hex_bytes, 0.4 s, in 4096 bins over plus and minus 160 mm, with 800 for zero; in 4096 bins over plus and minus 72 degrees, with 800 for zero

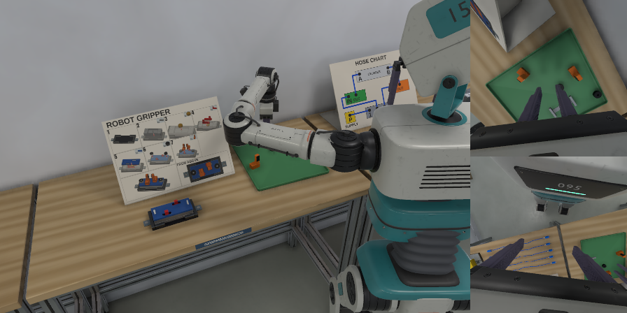R 528 547 1012, 0 100 0, -100 0 3, 128. L 83 778 1193, 0 100 -1, 9 1 100, 36. Base. Camera 868, -3 59 81, 100 5 0

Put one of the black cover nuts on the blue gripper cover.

80080080080080080000071199DA1F7FB7FB83DB71800800800
